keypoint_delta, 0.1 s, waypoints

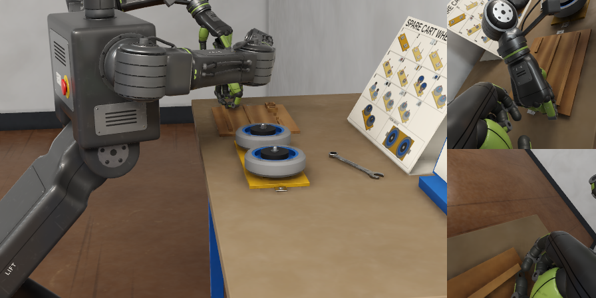R 5 509 1932, -2 100 3, -59 -4 81, 1, tips 18 37 104, 18 63 107, 7 44 68, -10 40 60, -21 40 55. L -31 390 2012, -1 100 -1, -80 0 60, 11, tips 17 -28 106, 17 -66 108, 6 -44 74, -9 -40 66, -21 -39 59. Base. Camera 508, -1 31 95, 100 2 0

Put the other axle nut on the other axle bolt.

R500493498497500503502500496t500501500i501495498m500500497r500500498l500500499 L499500500497500503504500497t501500500i500500500m500501500r500500499l499500499 B500500500
